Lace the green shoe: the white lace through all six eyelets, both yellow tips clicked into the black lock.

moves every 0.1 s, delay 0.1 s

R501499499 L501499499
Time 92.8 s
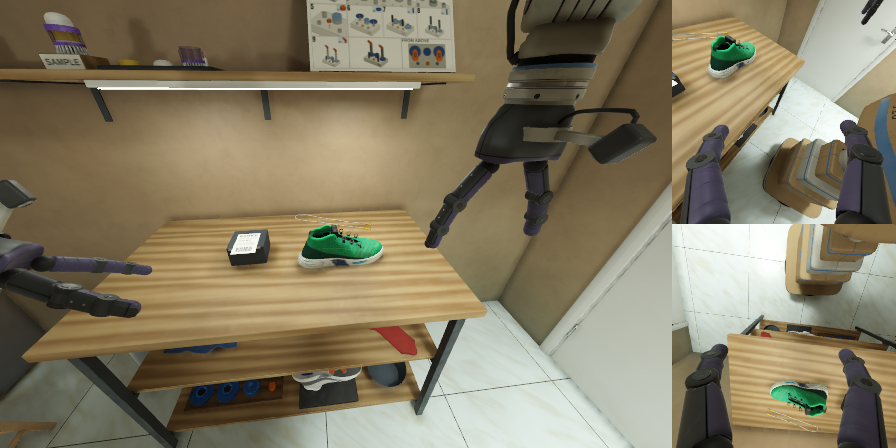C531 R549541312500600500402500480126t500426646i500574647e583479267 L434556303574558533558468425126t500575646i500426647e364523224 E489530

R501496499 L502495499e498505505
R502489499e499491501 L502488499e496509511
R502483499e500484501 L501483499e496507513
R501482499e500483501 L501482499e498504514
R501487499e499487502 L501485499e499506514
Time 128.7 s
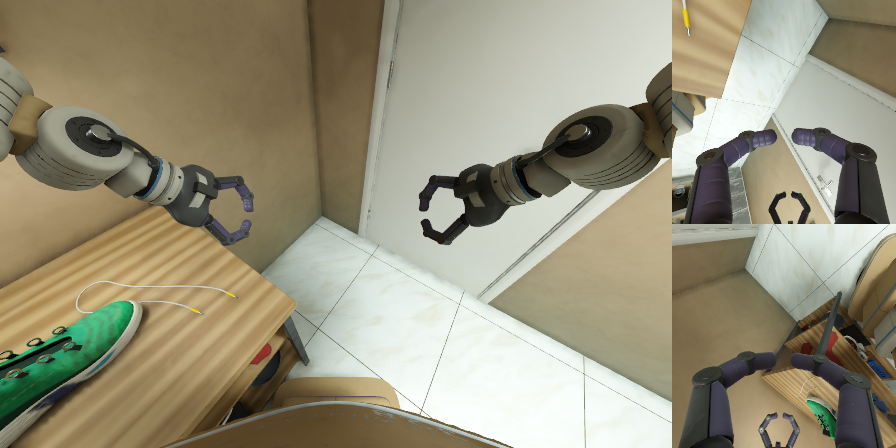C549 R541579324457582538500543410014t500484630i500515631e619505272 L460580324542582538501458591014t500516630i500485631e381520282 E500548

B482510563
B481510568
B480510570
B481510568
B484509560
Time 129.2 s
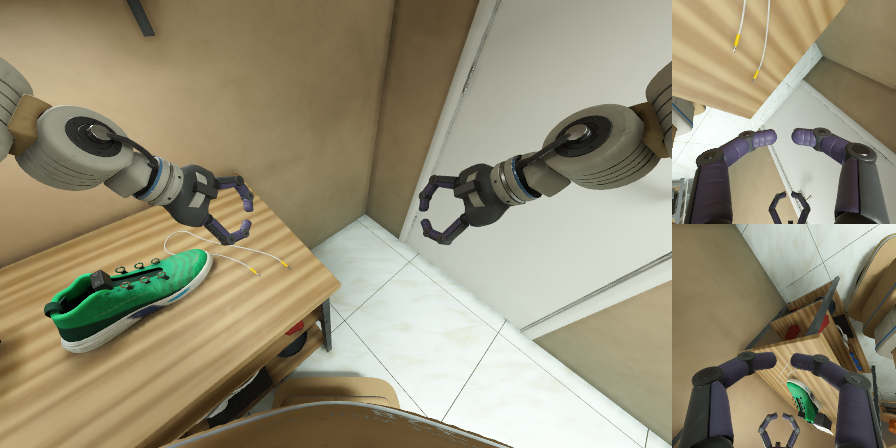C549 R541579324458582538500543410014t500484630i500515631e621505272 L460580325542582538501457590014t500516630i500485631e382520283 E500548

B486508553
B489506538
B493504524
B498502511
B501502511
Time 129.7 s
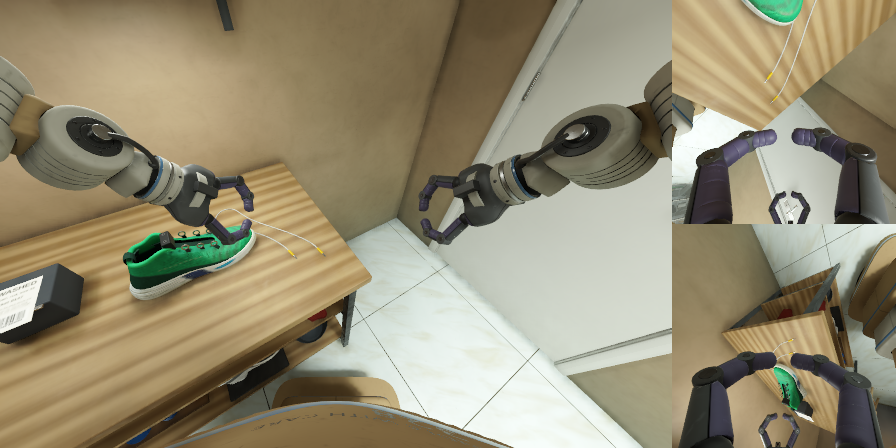C549 R541579324458582539500543410014t500484630i500515631e619505274 L460580325542582538501457590014t500516630i500485631e381520281 E500548

B502505522
B503508535
B504511547
B505513558
B505515566
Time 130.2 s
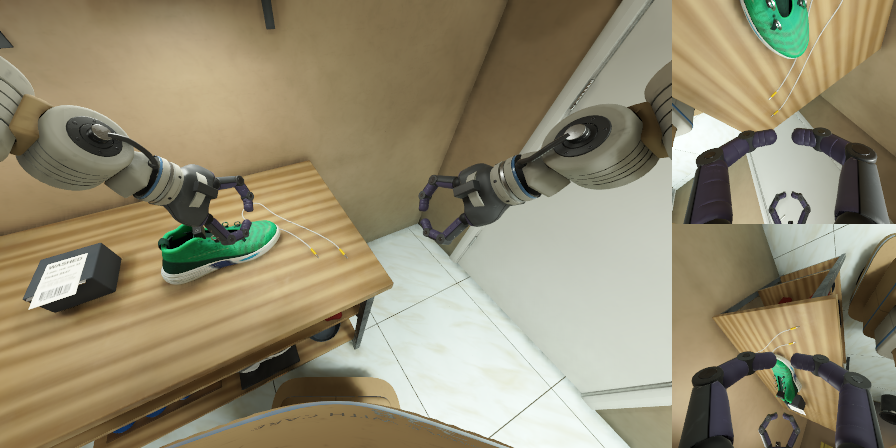C549 R541579324457582538500543410014t500484630i500515631e620505271 L460580325542582538501457590014t500516630i500485631e382520282 E500548

B505517572
B506517574
B506517573
B505516568
B504514560
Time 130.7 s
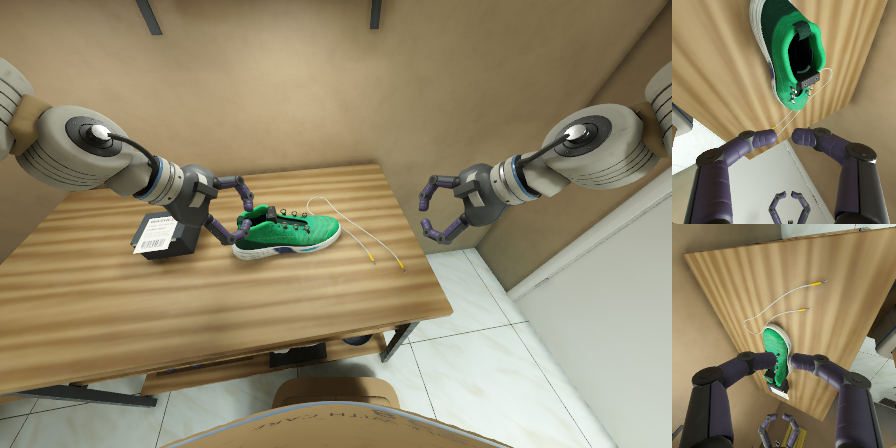C549 R541579324457582538500543409014t500484630i500515631e621505270 L460580325542582538501457590014t500516630i500485631e382520282 E500548

B504512551
B503509540
B502506526
B501503512
hold
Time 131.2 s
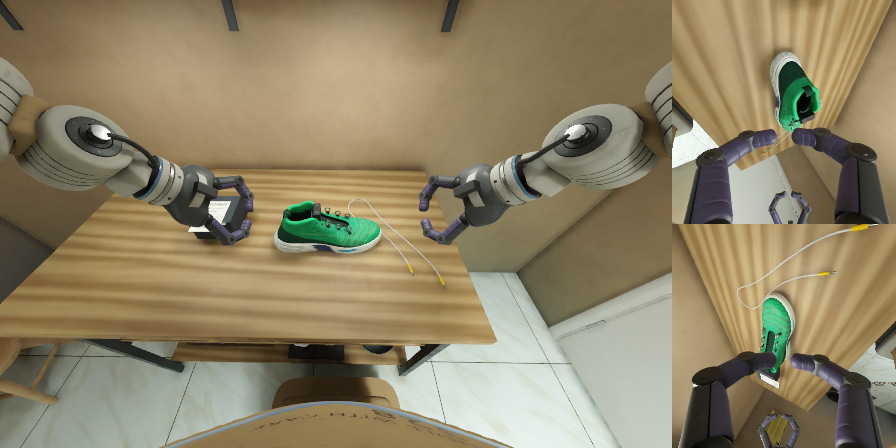C549 R541579324458582538500543410014t500484630i500515631e619505273 L460580325542582538501457590014t500516630i500485631e381520280 E500548

hold
hold
hold
L503500501499495499500t500503500i500496500
L507501503497489498500t500509501i500491500
